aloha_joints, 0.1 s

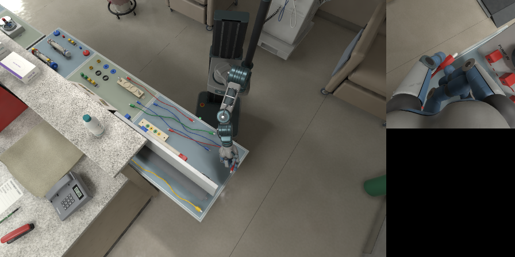R joints -39 53 29 103 -22 16 102, 719 102 935, 55 24 -80, -12 -92 -36, 3, tips 0 -27 166, -16 0 124, 0 -5 144, 23 0 95. Torso joints 580. Base. Camera 1086 -28 2247, -40 -9 -91, -15 99 -3
[-0.682, 0.923, 0.500, 1.802, -0.391, 0.276, 1.780, 0.02, 0.000, -0.027, 0.166, -0.016, 0.000, 0.124, 0.000, -0.005, 0.144, 0.023, 0.000, 0.095, 0.580, 0.000, 0.000, 0.000]

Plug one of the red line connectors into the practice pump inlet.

[-0.734, 1.008, 0.581, 1.794, -0.301, 0.190, 1.808, 0.00, 0.000, -0.013, 0.162, -0.020, 0.000, 0.121, 0.000, -0.019, 0.131, 0.023, 0.000, 0.099, 0.581, 0.000, 0.000, 0.000]
